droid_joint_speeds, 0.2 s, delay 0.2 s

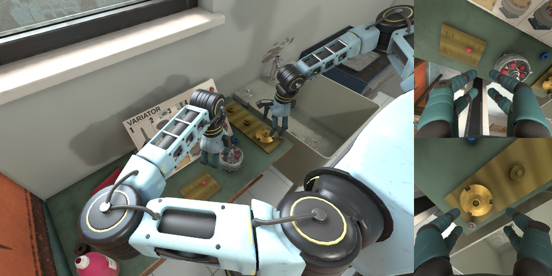R joints 104 46 -123 119 -94 65 -77, 393 -163 71, 0 0 -100, 85 -52 0, 76, tips 18 -46 131, 19 46 131, -19 46 131, -19 -46 131. L joints 77 52 -83 121 -89 90 4, 363 145 128, -16 -8 -98, 43 -90 1, 19, tips 19 17 131, 19 -18 131, -19 -17 131, -19 16 131. Torso joints 653. Base. Camera 99 391 684, 50 -38 -78, -59 -80 1

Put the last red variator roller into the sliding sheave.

[0.00, 0.00, 0.00, 0.00, 0.00, 0.00, 0.00, 0.32, 0.000, 0.000, 0.000, 0.000, 0.000, 0.000, 0.000, 0.000, 0.000, 0.000, 0.000, 0.000, -0.20, 0.02, -0.14, -0.13, -0.22, -0.15, -0.42, 0.83, 0.000, 0.000, 0.000, 0.000, 0.000, 0.000, 0.000, 0.000, 0.000, 0.000, 0.000, 0.000, 0.000, 0.000, 0.000, 0.00]
